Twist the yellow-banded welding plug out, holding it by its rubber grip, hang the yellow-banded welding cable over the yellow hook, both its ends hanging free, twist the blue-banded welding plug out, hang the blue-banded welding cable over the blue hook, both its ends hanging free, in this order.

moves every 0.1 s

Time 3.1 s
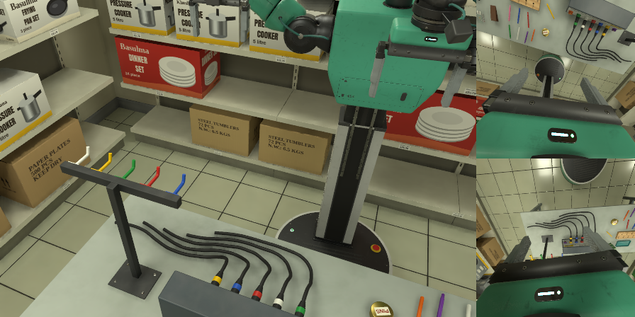C539 R491584475500600500596500472110e474548564 L576582395501600500404501528110e665550415

R502499501 L502499501
R502503499499499500500
R501508497497497501500
R501518493495493502500
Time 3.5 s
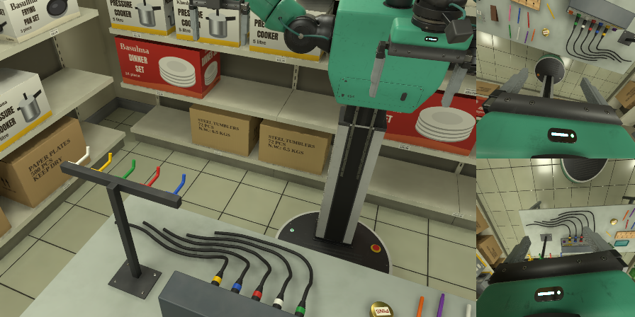C539 R491586474499600498597500474110e473550564 L576582395501600500404501528110e664550415

R500528489493489502500
R500535485491487503500
R500537484490486504500
R500538484490486504500
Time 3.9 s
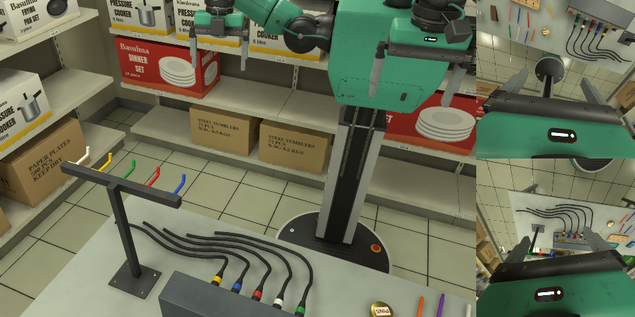C539 R490601468496599486600503492110e466561564 L576582395501600500404501528110e664550415

R500537484490485504500
R501536484489485505500
R501535484489486506500
R500535484490486507500
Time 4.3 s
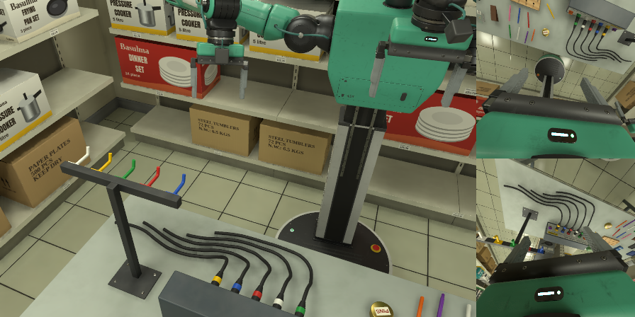C539 R489617460494595470598510514110e459580562 L576582395501600500404501528110e665550415

R500535484491486507500e492534497
R501534484491486507500e497518501
R501533484490486508500e500505505
R501532485491486508500e500502502
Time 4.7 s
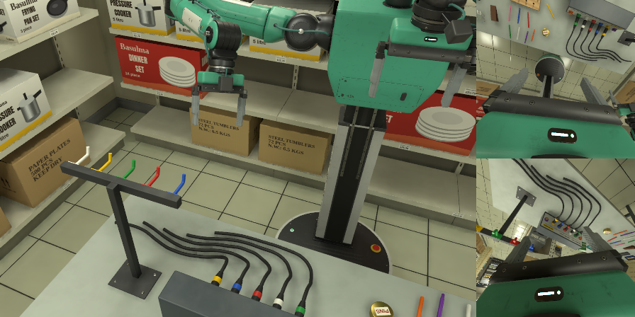C539 R489635451492588454590526534110e457589562 L576582395501600500404501528110e665550415

R500531485491486508460e500504497
R499532484491486509460e498509496
R499531484492487509460e496515494
R499531484492487509461
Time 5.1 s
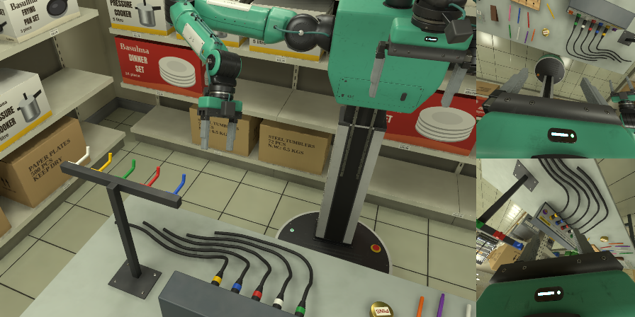C539 R488649444492581442577542548059e456592561 L576582395501600500404501528110e664550415

R500530484492487510500
R500529485493487511500
R499529485494487511500
R499529484494487511500
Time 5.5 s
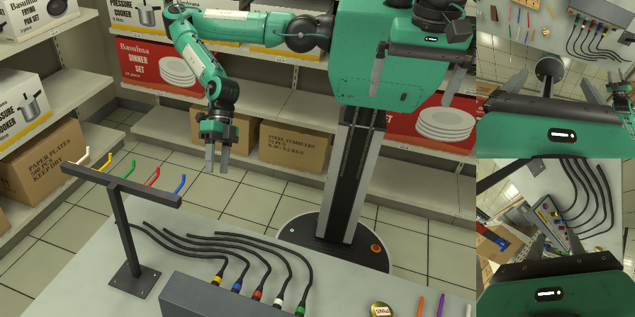C539 R488662436493573432558558557048e455603557 L576582395501600500404501528110e665550415

R500528484493487511500
R500527484494487511500
R500525484495487512500
R500524484495487512500
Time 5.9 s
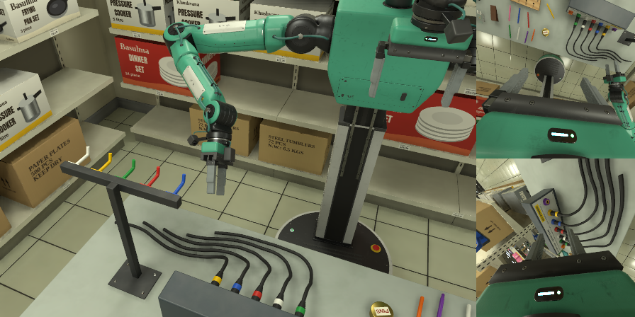C539 R487674428496566425535571561048e455617554 L576582395501600500404501528110e665550415

R500524484495487512500
R501523484495488512500
R501522484495488512500
R501521484495487513500
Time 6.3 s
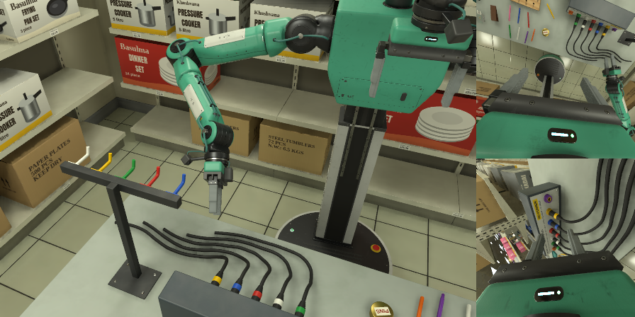C539 R487684421499560420509579560048e457629551 L576582395501600500404501528110e665550415

R501520484496487513500
R501518484496488513500
R501518484496488513500
R501517485497487513500
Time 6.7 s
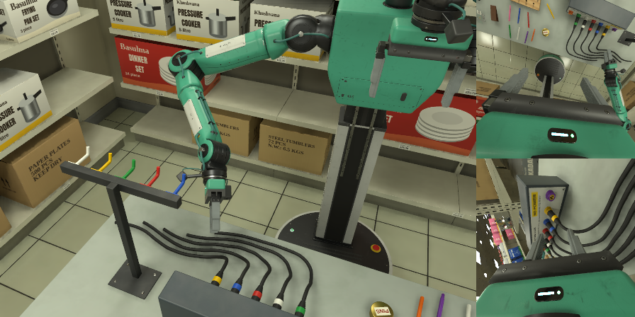C539 R486693413504556417482582554048e459637545 L576582395501600500404501528110e665550415

R500515485497487513500
R500514485497488512500
R501513484497488512500
R501512484497487513500
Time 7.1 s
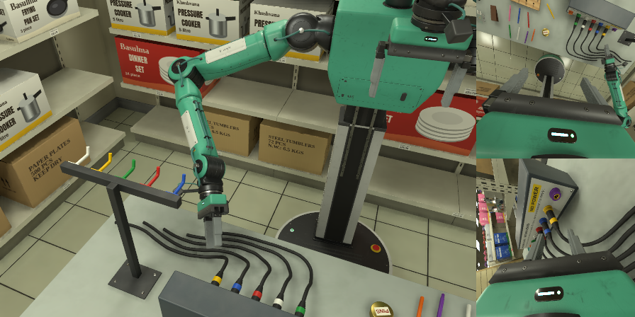C539 R486700406509553416457578545048e459640538 L576582395501600500404501528110e665550415

R502511485497487513500
R502510486497487512500
R502508487497488511500
R501505489498490509500
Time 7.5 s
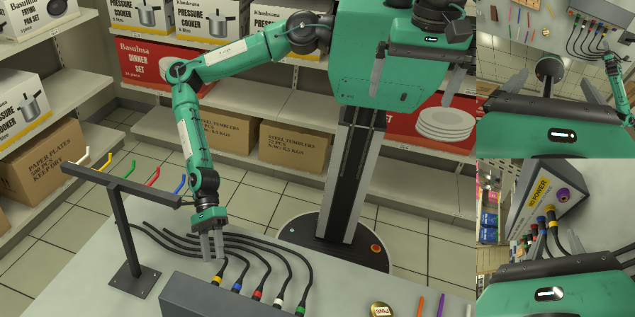C539 R486704400515552416438571533048e459638529 L576582395501600500404501528110e665550415

R502503493499493506500
R501501497499496504500
hold
hold
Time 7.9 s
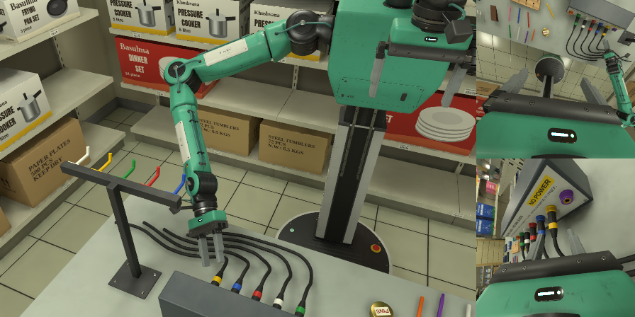C539 R485705397518552416431567528048e458636525 L576582395501600500404501528110e665550415

hold
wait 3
R503498501
R504498502
R503498502
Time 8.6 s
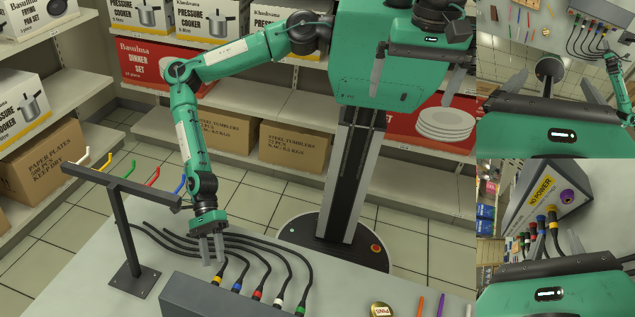C539 R486705398517552416432567528048e458636525 L576582395501600500404501528110e665550415

hold
hold
R502500495
R503502489
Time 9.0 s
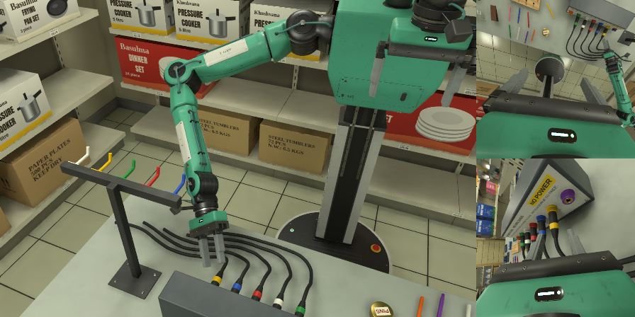C539 R486705397517552416432567528048e458636524 L576582395501600500404501528110e665550415

R504504484
R505506482
R505508483
R505508485
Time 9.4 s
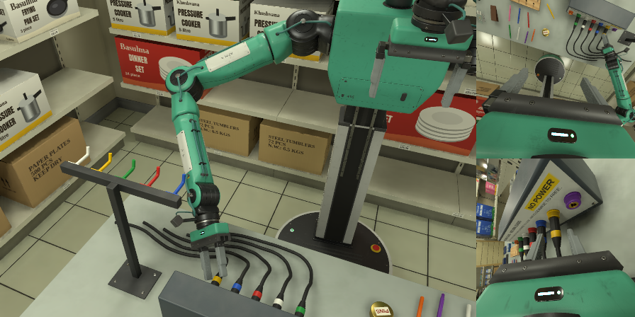C539 R487709388518552416432568528048e460638517 L576582395501600500404501528110e665550415

R504507489
R503504493
R503501497
hold
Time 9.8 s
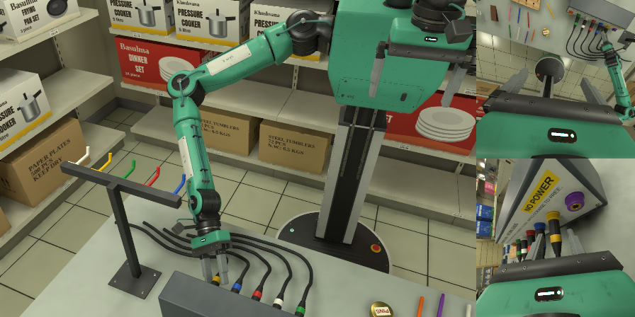C539 R488711385517552416432568528048e462640512 L576582395501600500404501528110e665550415

hold
R501499501501500500460
R501499501501500500460
R501498501500500500462
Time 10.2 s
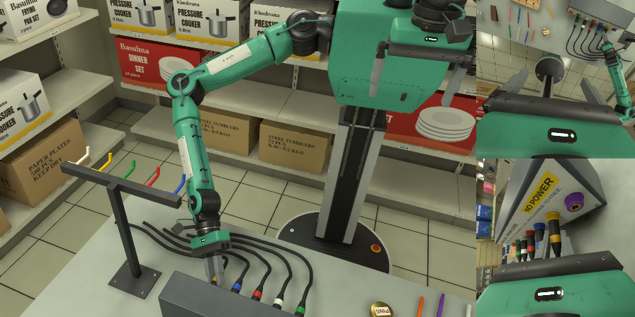C539 R488711385518553417432567528021e462639512 L576582395501600500404501528110e665550415

hold
R502499501
R502499501501500504500
R502499501504500510500e503505498
R501499501506500515500
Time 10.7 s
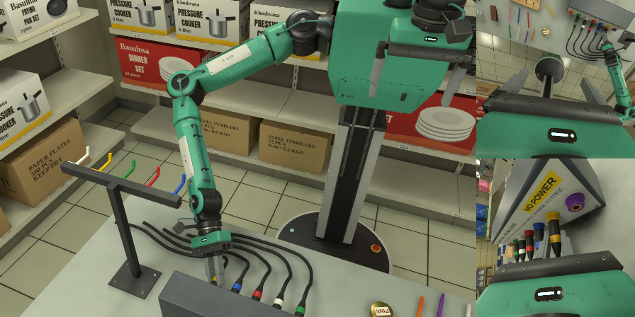C539 R488711385514556418427562530021e462640512 L576582395501600500404501528110e665550415

R501499501506500517500
R501499501507500518500
R501499501507500518500
R501499501507500518500
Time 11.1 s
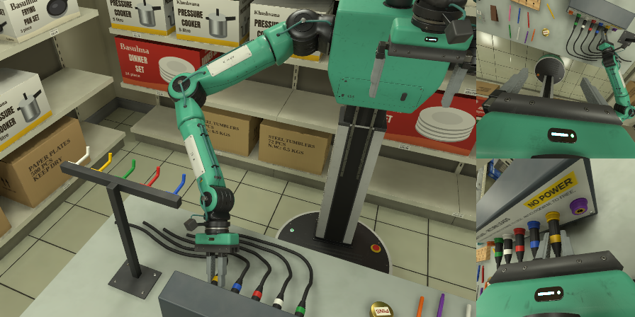C539 R487711385498566425415538536021e463641510 L576582395501600500404501528110e665550415

R501499501507500518500
R501499501507500518500
R501499501507499518500
R501498501507499518500
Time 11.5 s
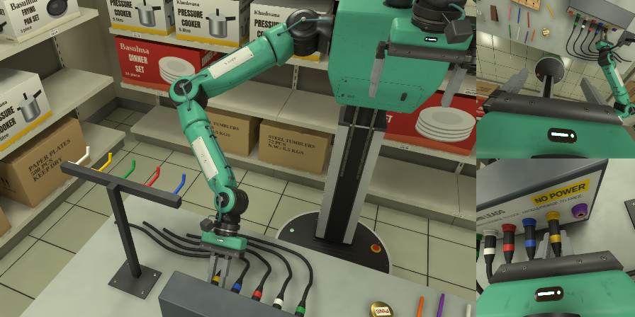C539 R487711386479571432408510538020e465641504 L576582395501600500404501528110e665549415

R501498500507499518500
R502498500507499518500
R502498500507499518500
R502498500507499518500
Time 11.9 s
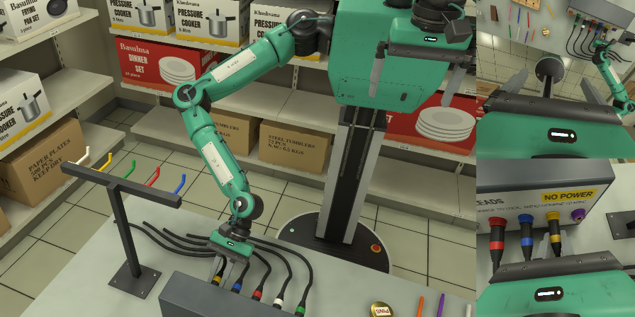C539 R486711386462570439409484538020e468641496 L576582395501600500404501528110e665549415

R502498500507499518500
R502498500507499518500
R502498500507499518500
R502498500507499518500
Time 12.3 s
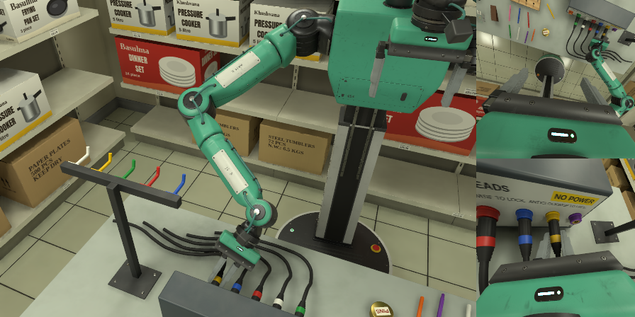C539 R486711386442563448419453534020e473643488 L576582395501600500404501528110e665549415

R502498500507499518500
R502498500508499518500e514501479
R502497500507499517500
R503498500506499515500
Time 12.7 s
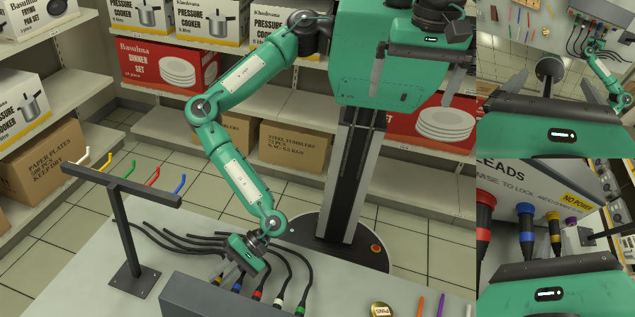C539 R485711386428552454432432529020e478643481 L576582395501600500404501528110e665550415

R503498500505499512500
hold
hold
R504498501499498498500
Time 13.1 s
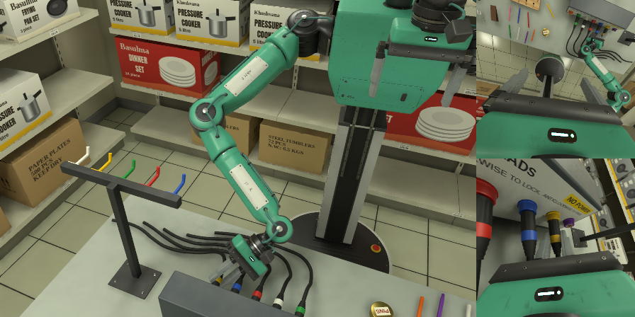C539 R485711387422545457442423525020e481644478 L576582395501600500404501528110e664550415

R504498503498498496500
R505499505
R506498507
R507498508
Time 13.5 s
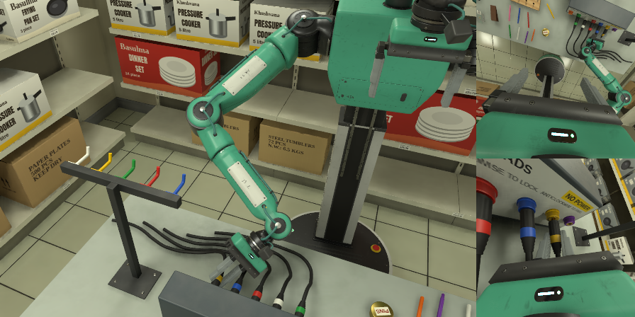C539 R486711388424547455439425526020e479644480 L576582395501600500404501528110e665550415

R507498508
hold
hold
hold
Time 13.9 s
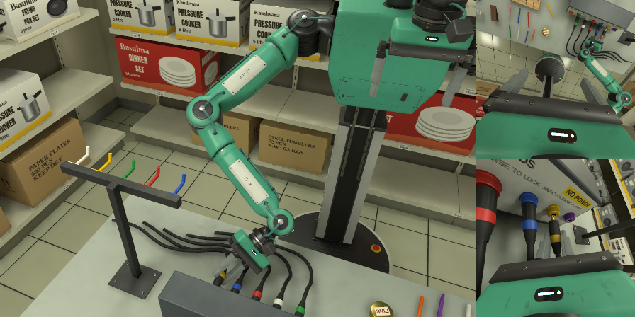C539 R488711390425547454438425525020e478644481 L576582395501600500404501528110e665550415

hold
R501498501
hold
R502498503
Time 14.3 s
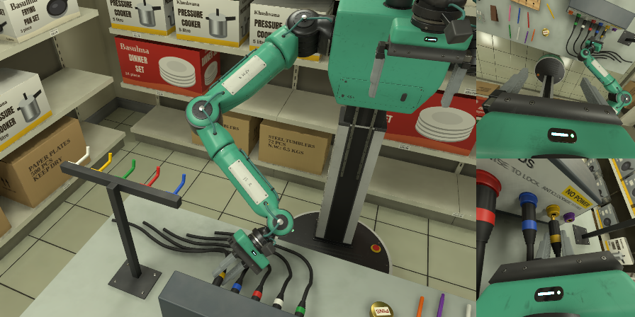C539 R487711390424547454438425525020e478644481 L576582395501600500404501528110e664550415

R503498505500501500500
R505496509498502498500
R507492512496503496500
R508488513493505493500
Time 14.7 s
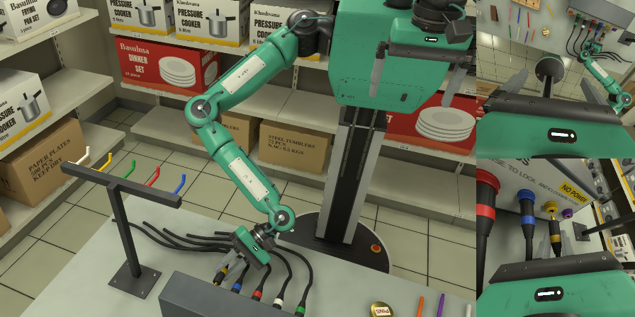C539 R489709393425548455437428529021e477644483 L576582395501600500404501528110e664550415

R508485513490508490500
R506483514489509489500
R505482514489509489500
R503481514489510488500
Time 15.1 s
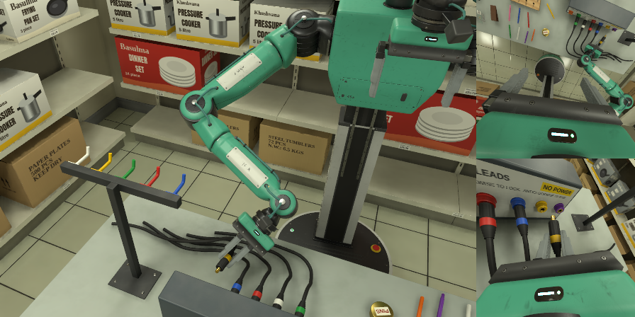C539 R492703399428553456431445547020e473644489 L576582395501600500404501528110e664550415

R502481515489510488500
R500480516490510488500
R498480516490510489500
R496479517490511489500
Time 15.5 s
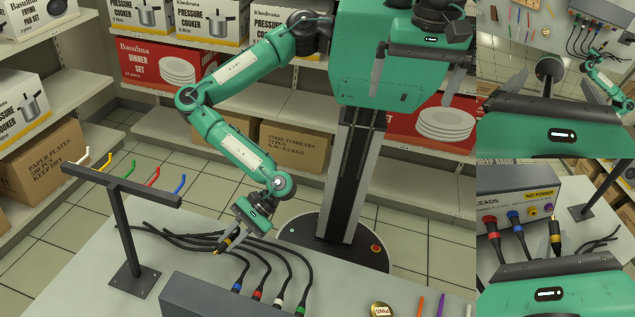C539 R491695406432559457431467565020e468642496 L576582395501600500404501528110e664550415

R495479517490511488500
R493479518490511488500
R491479518491511489500e489490519
R490479518491512489500e489488519
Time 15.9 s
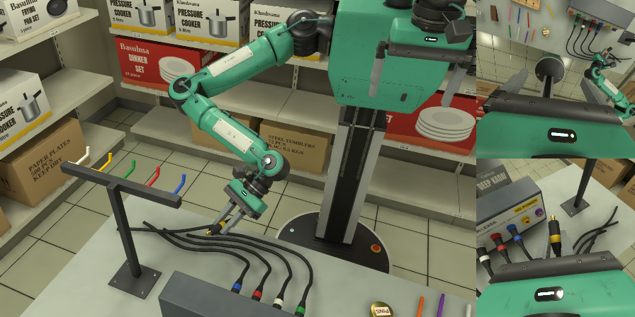C539 R488686413436564458439490579020e463639505 L576582395501600500404501528110e665550415

R490479518491512489500
R489479519491512489500
R487478519491512488500
R486478519492512488500
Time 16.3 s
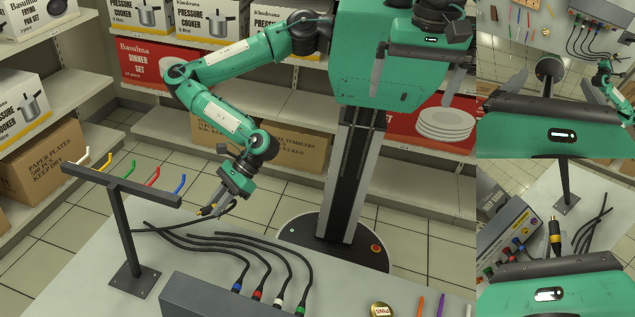C539 R484679420439569460452509587020e459633516 L576582395501600500404501528110e665550415

R485478519492512489500
R484478519492513489500
R484478519492513489500
R483478519493513489500
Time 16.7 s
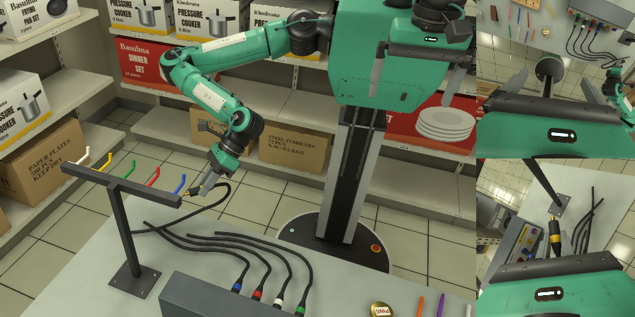C539 R476668429445574462475529592020e455626528 L576582395501600500404501528110e665550415

R483478519493513489500
R482478518493514489500
R482478518493514489500
R482478518494514489500
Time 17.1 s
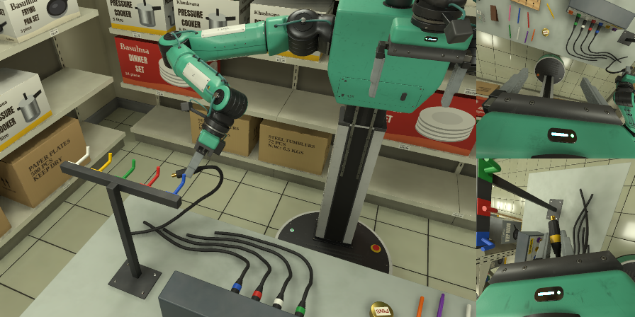C539 R468660437450579464500541591020e453617540 L576582395501600500404501528110e665550415

R481479518494514489500
R481479517494514490500
R481479517494514490500
R481480516494515490500
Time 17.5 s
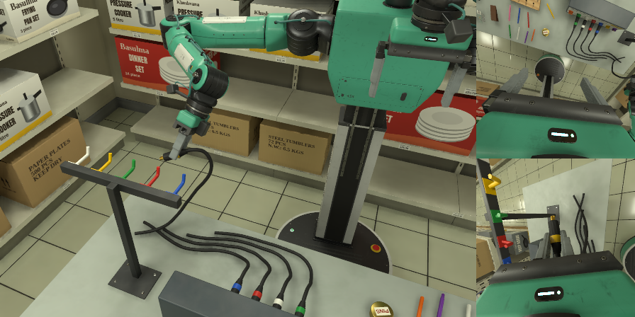C539 R459651445456583467526548584020e454608551 L576582395501600500404501528110e665550415

R481480516495515489500
R481480515495515490500
R481481515495515490500
R482482514495515490500
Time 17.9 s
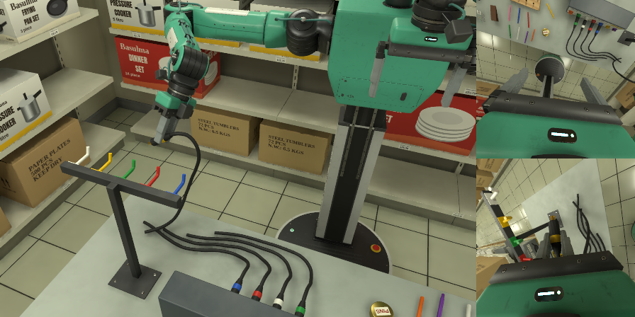C539 R451644450461587469549548573020e455601559 L576582395501600500404501528110e665550415

R482482514495515490500
R483483513496516491500
R483483512496516491500
R484483510496516491500
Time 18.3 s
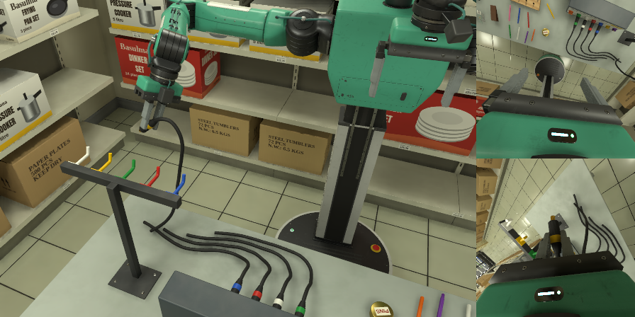C539 R442637456468590471573543553020e457597564 L576582395501600500404501528110e665550415

R485484510497516491500
R485485509497516491500
R486486508497517491500
R487487507497517492500
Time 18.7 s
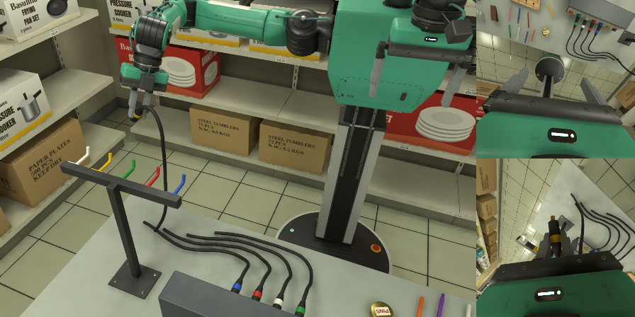C539 R435631460474593474589534530020e457596565 L576582395501600500404501528110e665550415

R489487505497516492500
R490488504497516492500
R491489503498516492500
R493491503499513494500
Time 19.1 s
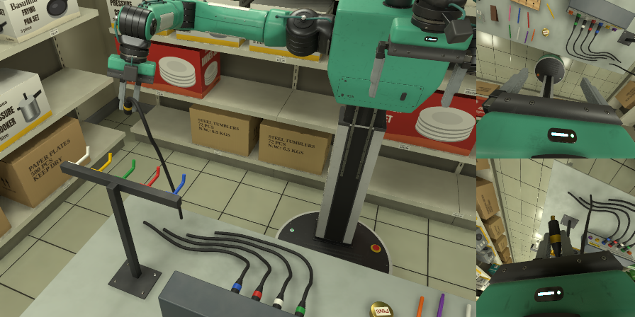C539 R430627461478595476597524509021e456598563 L576582395501600500404501528110e665550415

R496494502499509496500
R499496501499505498500
R501497501499502499500
hold
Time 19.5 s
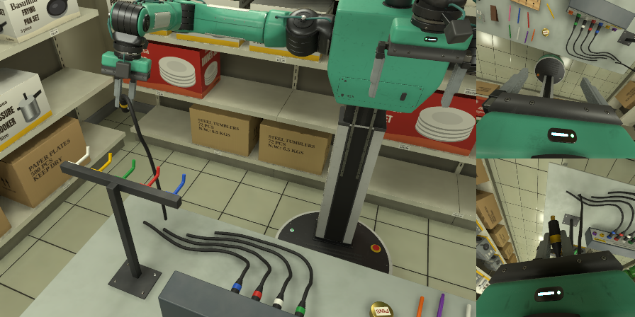C539 R428625462481596477598519497021e456598562 L576582395501600500404501528110e665550415

hold
hold
hold
hold
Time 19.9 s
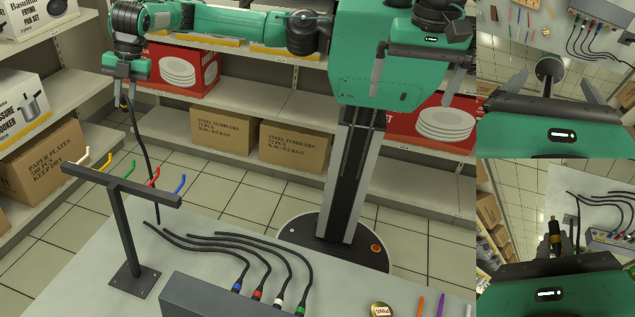C539 R428625462481596477598519497021e456598562 L576582395501600500404501528110e665550415

hold
hold
hold
hold
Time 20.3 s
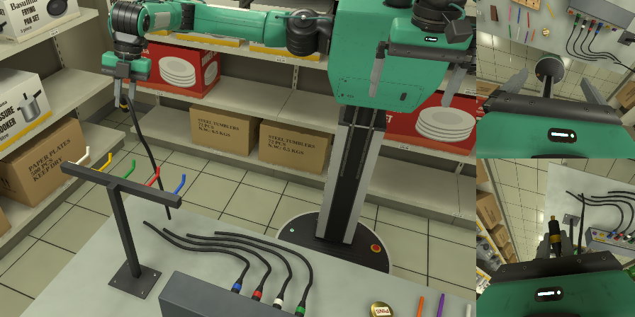C539 R428625462481596477598519497021e456598562 L576582395501600500404501528110e665550415

hold
hold
hold
hold
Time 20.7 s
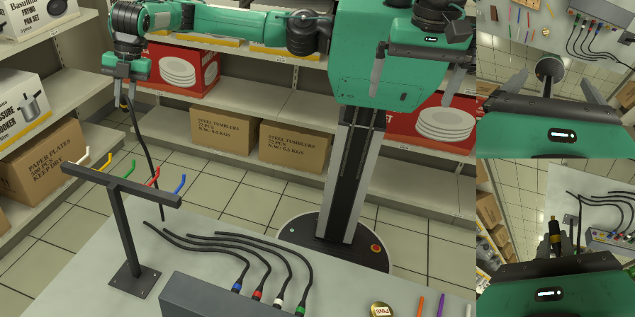C539 R428625462481596477598519497021e456598562 L576582395501600500404501528110e665550415

hold
hold
hold
hold
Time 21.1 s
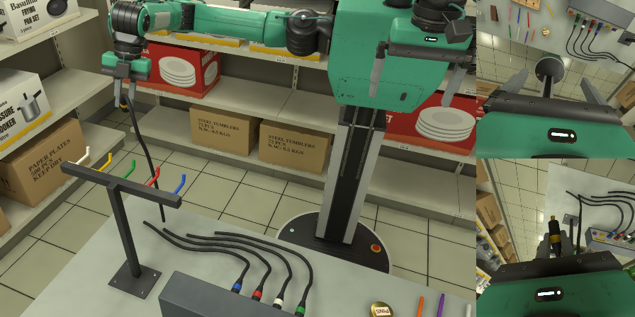C539 R428625462481596477598519497021e456598562 L576582395501600500404501528110e665550415

hold
hold
R501498500
R498498496500501500500
R494499490
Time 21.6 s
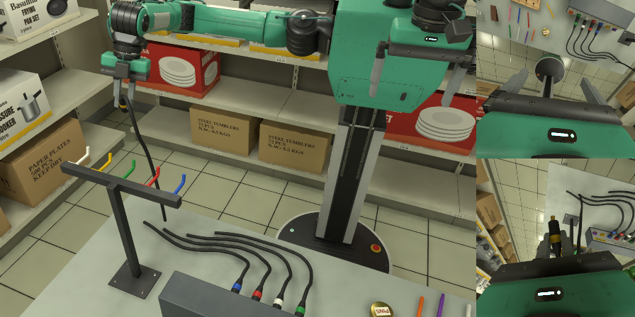C539 R427625461481596477598519497021e456599560 L576582395501600500404501528110e665550415

R489500479500502500500
R484501471500503500500
R484502467e494520456
R486502467499501501500e497515459
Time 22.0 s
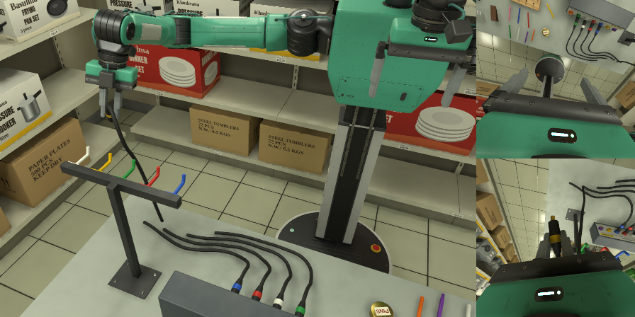C539 R420626449481596479598518494021e453607545 L576582395501600500404501528110e665550415

R487501471499501501500e499513462
R486502477499501500500e500510466
R483506488e501507480
R480510499498501500500e501503496
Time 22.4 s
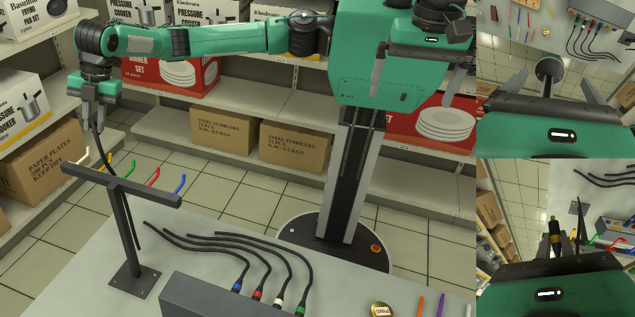C539 R413628439481596478598518493021e453611532 L576582395501600500404501528110e665550415

R481515510496501500500
R484518518495501500500
R492522523494502499500
R500525524493502499500
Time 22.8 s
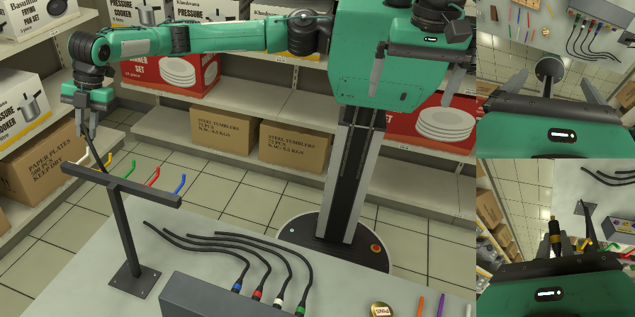C539 R406637445481594472598517490021e453610543 L576582395501600500404501528110e665549415

R505528523492502499500
R507531521492502498500
R508534517491502498500
R510538512490502498500
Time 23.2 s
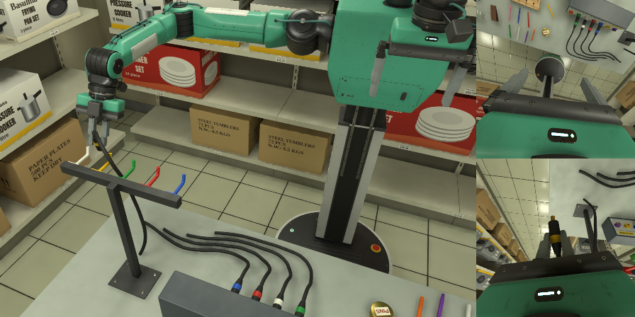C539 R407649453481591464598514486021e455600559 L576582395501600500404501528110e665550415

R511540506490501498500
R511541501490501498500
R511541495490501498500
R511541490491501498500
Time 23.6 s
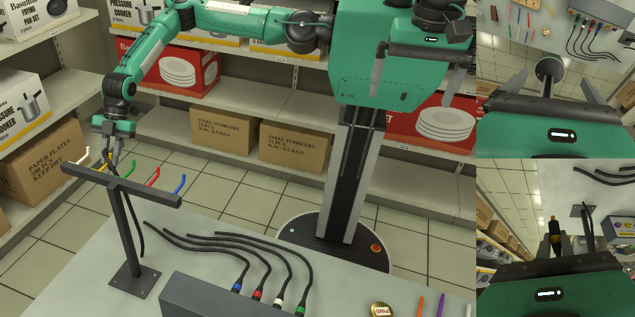C539 R412669453483584449598508481021e457596563 L576582395501600500404501528110e665550415

R510540487492501499500
R509539484492500499500
R507535481493500499500
R505531479494501499500
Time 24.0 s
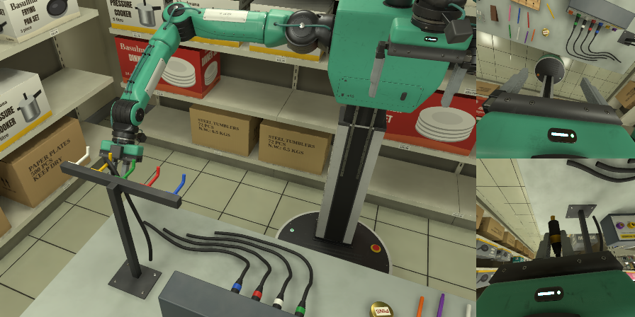C539 R414684447484579441598505480020e455604558 L576582395501600500404501528110e665550415

R504529477495501499500
R504528477495500499500
R504527478495500499500
R503524479495501500500
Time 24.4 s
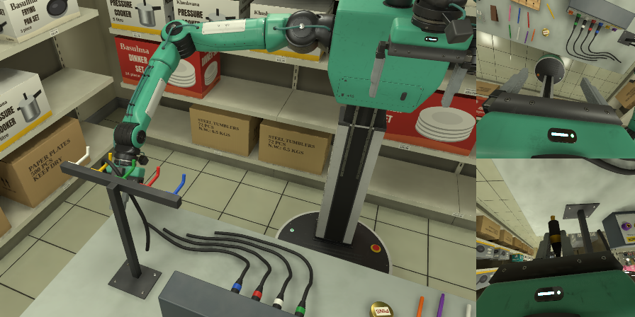C539 R415697436485573434598501479020e454616550 L576582395501600500404501528110e665550415

R503518484497501500500e501520483
R503511490498500500500e500512486
R502504496
R502500499
